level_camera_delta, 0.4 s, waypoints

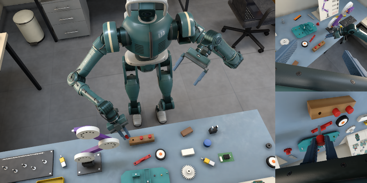R -123 1181 457, 45 76 -46, 87 -26 43, 18. L 178 857 625, -59 55 -58, -74 -8 67, 110. Base. Camera 1308, -4 84 54, 100 5 0

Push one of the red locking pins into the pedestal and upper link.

R440490490486519452482 L501499500 B500500500
